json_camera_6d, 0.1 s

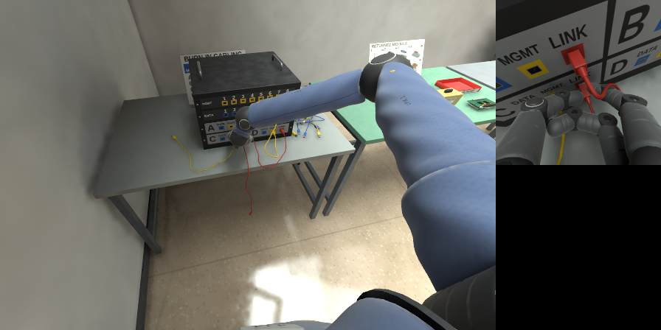R -44 -138 1104, -4 -10 99, 97 25 6, 0, tips 0 -3 167, 15 23 176, -15 -25 119. Base. Head -14 46. Camera 1567, 0 -69 -73
{"arm": {"position": [-0.044, -0.138, 1.104], "rotation": [0.257, -0.962, -0.088, 0.966, 0.252, 0.063], "gripper": 0.000, "thumb": [0.000, -0.003, 0.167], "index": [0.015, 0.023, 0.176], "middle": [-0.015, -0.025, 0.119]}, "base": [0.000, 0.000, 0.000], "head": [-0.239, 0.806]}

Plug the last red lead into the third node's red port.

{"arm": {"position": [-0.046, -0.139, 1.107], "rotation": [0.254, -0.963, -0.087, 0.966, 0.249, 0.066], "gripper": 0.000, "thumb": [0.000, 0.009, 0.160], "index": [0.015, -0.002, 0.165], "middle": [-0.015, -0.025, 0.119]}, "base": [0.000, 0.000, 0.000], "head": [-0.238, 0.806]}
